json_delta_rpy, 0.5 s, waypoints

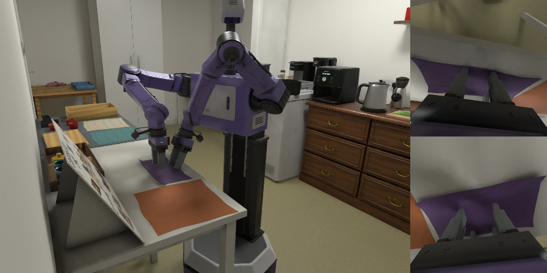R 415 -69 33, 1 0 -100, -34 -94 0, 56. L 347 -45 18, 37 -12 -92, 30 95 0, 44. Base. Camera 1108 788 503, -72 -63 -31, -66 75 1

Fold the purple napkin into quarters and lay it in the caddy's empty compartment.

{"right": {"position": {"x": 0.8, "y": 0.4, "z": 0.4}, "rotation": {"roll": 0.0, "pitch": 0.1, "yaw": 0.0}}, "left": {"position": {"x": 0.8, "y": 0.5, "z": -3.1}, "rotation": {"roll": 0.3, "pitch": -0.1, "yaw": 0.0}, "grip": 0.33}}
